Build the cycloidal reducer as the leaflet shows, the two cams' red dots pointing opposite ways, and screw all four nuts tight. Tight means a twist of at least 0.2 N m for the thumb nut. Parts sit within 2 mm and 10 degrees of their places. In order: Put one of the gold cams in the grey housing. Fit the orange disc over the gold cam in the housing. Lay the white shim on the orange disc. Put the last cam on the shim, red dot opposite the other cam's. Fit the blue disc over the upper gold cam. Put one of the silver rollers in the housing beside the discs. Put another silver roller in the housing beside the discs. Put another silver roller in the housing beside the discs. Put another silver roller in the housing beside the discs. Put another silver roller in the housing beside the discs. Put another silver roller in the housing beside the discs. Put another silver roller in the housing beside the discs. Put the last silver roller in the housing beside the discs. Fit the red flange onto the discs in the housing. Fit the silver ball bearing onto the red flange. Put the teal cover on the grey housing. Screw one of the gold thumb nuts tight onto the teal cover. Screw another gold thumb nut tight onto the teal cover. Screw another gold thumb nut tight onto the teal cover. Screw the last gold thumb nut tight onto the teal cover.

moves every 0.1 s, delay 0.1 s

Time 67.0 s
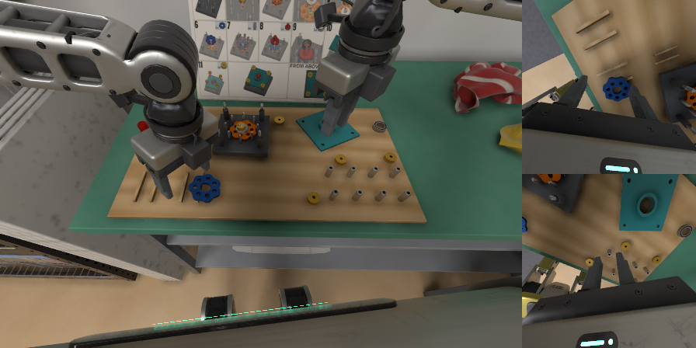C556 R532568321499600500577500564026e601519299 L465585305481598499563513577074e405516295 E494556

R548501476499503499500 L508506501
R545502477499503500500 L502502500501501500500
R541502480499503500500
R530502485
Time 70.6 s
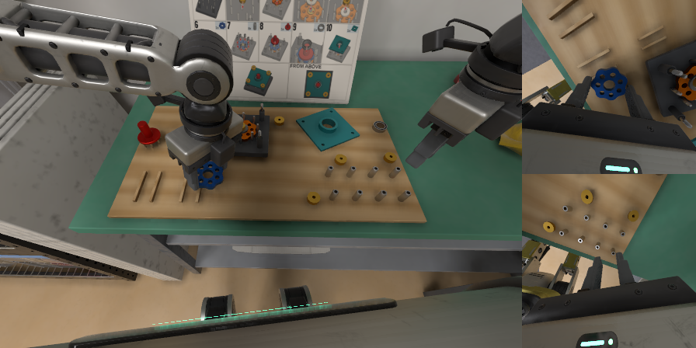C556 R564569303500600500581500558026e625524266 L474588306482598500564512576061e415519294 E494556

L515465535501492495500e512483502
R500500500 L516473536501492494500
L516483537501492494500
L516497536501491495500
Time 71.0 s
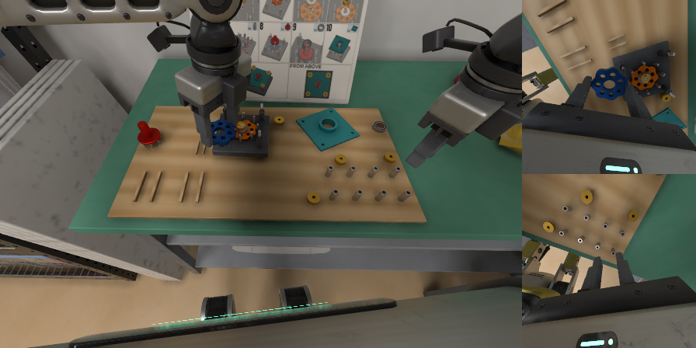C556 R564569303500600500581500558026e625524266 L481574321490599498555507583061e419513295 E494556

L515508535502491495500
L513519530502493495500
L510526523502495496500
L506523514501497498500
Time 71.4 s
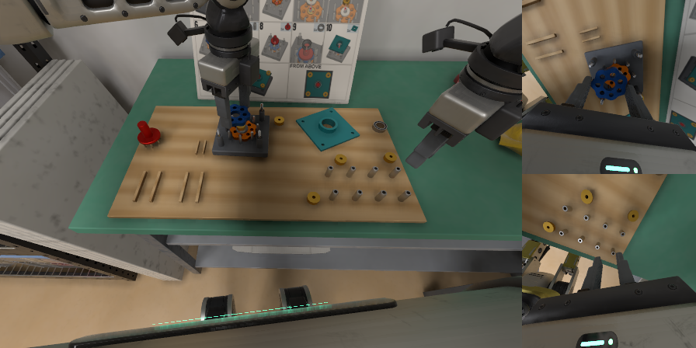C556 R564569303500600500581500558026e625524266 L487577336498600499544502590061e427517298 E494556

L503515506
L500508502
hold
hold
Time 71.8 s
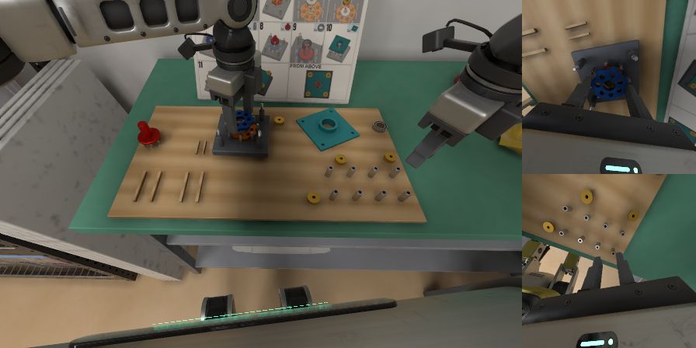C556 R564569303500600500581500558026e625524266 L488583339499600499543501590061e429522299 E494556

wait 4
L501500499
L501501499500500501500
L501503499
L500505500
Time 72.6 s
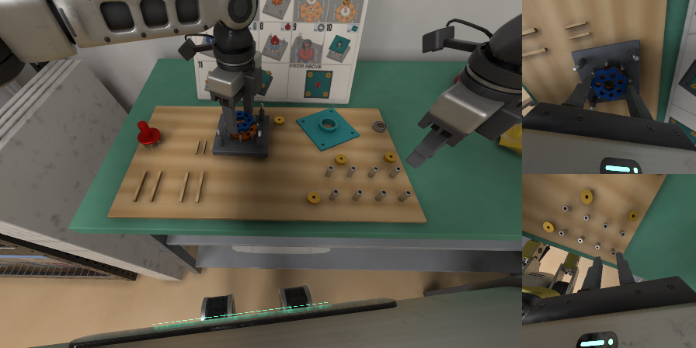C556 R564569303500600500581500558026e625524266 L488583339499600499543501590061e429522299 E494556

L500506500
L500505500
hold
hold
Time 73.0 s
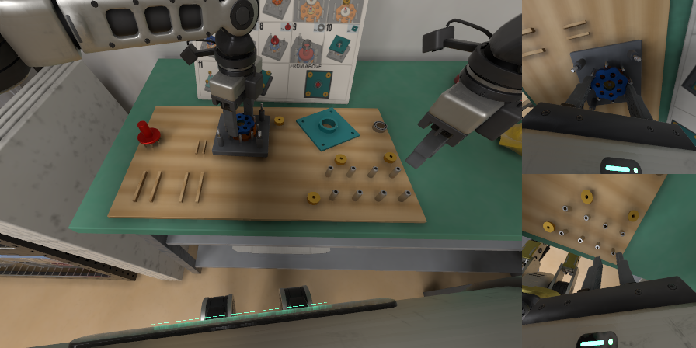C556 R564569303500600500581500558026e625524266 L488585339498600499543501590061e430523299 E494556

hold
L500501501
hold
L501501501
L501501501
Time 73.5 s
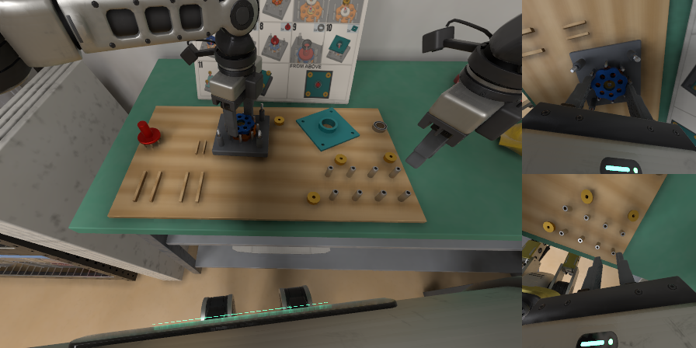C556 R564569303500600500581500558026e625524266 L488585339499600499543501590061e430523299 E494556

hold
hold
hold
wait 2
L499500499
